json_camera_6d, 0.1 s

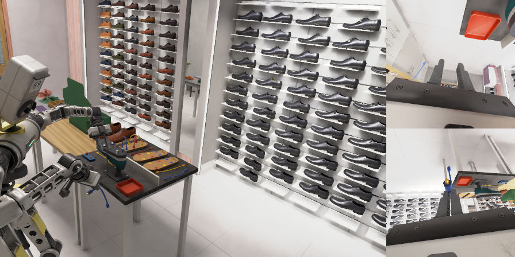R -389 232 1124, 12 54 83, -94 -20 26, 5. L -472 105 1507, 33 93 -14, 75 -17 64, 29. Base. Camera 944, 10 -93 -36
{"right": {"position": [-0.389, 0.232, 1.124], "rotation": [-0.304, 0.820, -0.484, -0.945, -0.195, 0.263], "gripper": 0.005}, "left": {"position": [-0.472, 0.105, 1.507], "rotation": [-0.578, 0.314, 0.753, 0.747, -0.168, 0.643], "gripper": 0.029}, "base": [0.000, 0.000, 0.000]}

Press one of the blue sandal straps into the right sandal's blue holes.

{"right": {"position": [-0.389, 0.232, 1.123], "rotation": [-0.304, 0.821, -0.484, -0.945, -0.195, 0.264], "gripper": 0.000}, "left": {"position": [-0.472, 0.105, 1.507], "rotation": [-0.577, 0.315, 0.754, 0.747, -0.168, 0.643], "gripper": 0.029}, "base": [0.000, 0.000, -0.005]}
